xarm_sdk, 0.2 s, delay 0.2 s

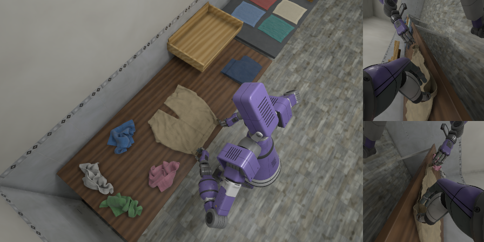R 270 -167 54, 62 -1 -78, 7 100 4, 26, tips 15 26 124, 21 67 125, 4 67 125, -12 68 122. L 269 166 55, 62 1 -78, -7 100 -4, 27, tips 15 -26 125, 21 -68 125, 4 -68 125, -13 -68 121. Base. Camera 133 588 1583, 24 -33 -91, -79 -61 2
right.set_servo_cartesian([269.8, -167.3, 54.1, 177.2, 38.5, 174.3])
right.set_gripper_position(233)
right.move_thumb(15.1, 26.1, 124.2)
right.move_index(21.0, 67.5, 125.3)
right.move_middle(3.9, 67.4, 124.9)
right.move_ring(-12.1, 68.1, 121.7)
left.set_servo_cartesian([268.5, 166.0, 54.7, -176.9, 38.2, -174.2])
left.set_gripper_position(235)
left.move_thumb(15.0, -26.2, 124.6)
left.move_index(21.0, -67.6, 125.2)
left.move_middle(4.3, -67.9, 125.2)
left.move_ring(-12.6, -67.8, 121.4)
base.move(0.0, 0.0, 0.0)

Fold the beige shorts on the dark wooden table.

right.set_servo_cartesian([280.0, -190.2, 91.3, 175.1, 24.5, 164.0])
right.set_gripper_position(232)
right.move_thumb(15.0, 25.4, 124.0)
right.move_index(21.0, 68.2, 124.8)
right.move_ring(-12.0, 68.3, 121.7)
left.set_servo_cartesian([279.7, 185.5, 92.2, -175.1, 24.2, -164.0])
left.move_thumb(14.9, -26.3, 124.6)
left.move_index(21.1, -68.0, 125.2)
left.move_middle(4.6, -68.8, 124.9)
left.move_ring(-12.3, -67.4, 121.6)
base.move(-0.1, -0.1, 0.0)
